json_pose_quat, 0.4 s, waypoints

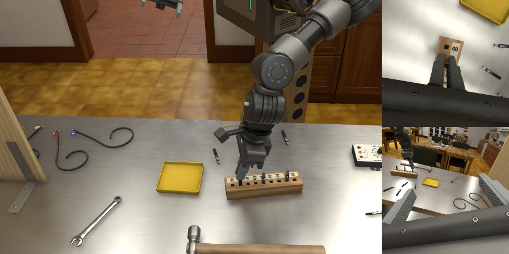R 442 1 303, 50 87 -7, 81 -43 40, 110. L 521 595 82, 23 -11 -97, -43 -90 0, 7. Camera 873 1135 771, -31 -71 -63, -88 46 -9
{"right": {"position": [0.442, 0.001, 0.303], "rotation": [0.213, -0.544, -0.489, -0.648], "gripper": 0.110}, "left": {"position": [0.521, 0.595, 0.082], "rotation": [0.028, 0.967, -0.219, 0.126], "gripper": 0.007}}

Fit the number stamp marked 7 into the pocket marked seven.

{"left": {"position": [0.520, 0.595, 0.073], "rotation": [0.029, 0.967, -0.218, 0.127], "gripper": 0.000}}
